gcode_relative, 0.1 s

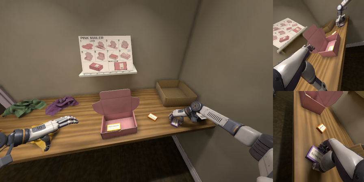R 560 -412 836, 0 -1 -100, 61 79 0, 47, tips 16 16 125, 21 78 126, 4 77 125, -12 76 121, -28 75 109. L 477 316 993, 22 -26 -94, -60 73 -34, 96, tips 15 36 106, 21 -129 107, 4 -130 108, -12 -131 104, -31 -125 83. Base. Camera 138 -15 1459, 82 -14 -55, -17 -98 0

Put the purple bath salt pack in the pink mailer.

T1 G91 G1 X0.1 Y0.0 Z2.0 A0.0 B0.0 C0.0 S32.2
